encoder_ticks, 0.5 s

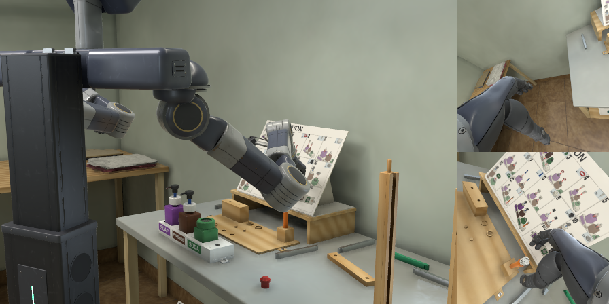R joints 47 55 -63 81 37 -71 20, 610 -270 169, 0 0 -100, 100 0 0, 65, tips 15 7 125, 24 87 126, 6 86 126, -10 40 66, -21 39 60. L joints 3 81 61 78 -37 -102 -63, 543 458 329, 0 0 -100, -100 0 0, 96, tips 15 12 123, 21 -106 124, 4 -106 125, -13 -107 122, -28 -104 102. Torso joints 640. Base. Camera -867 -786 564, 89 43 -17, 44 -90 0
2580,2673,1331,2974,2470,1236,2280,65,15,7,125,24,87,126,6,86,126,-10,40,66,-21,39,60,2084,2964,2743,2939,1632,888,1333,96,15,12,123,21,-106,124,4,-106,125,-13,-107,122,-28,-104,102,640,0,0,2048

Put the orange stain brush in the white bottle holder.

2587,2621,1293,2937,2434,1312,2274,37,15,20,125,24,72,126,6,71,126,-10,40,65,-21,39,60,2084,2962,2744,2939,1633,889,1332,96,15,12,123,21,-106,124,4,-106,125,-13,-107,122,-28,-104,102,641,0,0,2048
